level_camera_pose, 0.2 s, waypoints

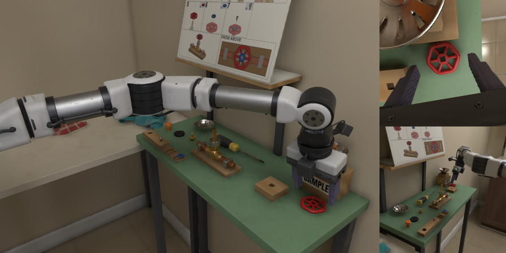R 270 437 561, 17 97 14, 65 0 -76, 73. Camera 485, -2 42 91, 100 4 0
R567609390517597514565500424073

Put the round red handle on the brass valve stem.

R568612390519597515564499423073
